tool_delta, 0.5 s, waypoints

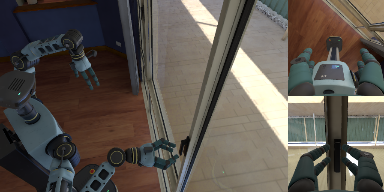R 79 697 322, 97 21 14, -14 0 99, 28, tips 19 -22 131, 19 22 131, -19 22 131, -19 -22 131. L -314 614 681, 0 100 0, 71 0 -71, 112, tips 19 66 131, 19 -66 131, -19 -66 131, -19 66 131. Camera 2015, -4 74 67, 100 5 0

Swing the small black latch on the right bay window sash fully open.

R488504536500477500500t500500500i500500500m500500500r500500500 L500500500500500500500
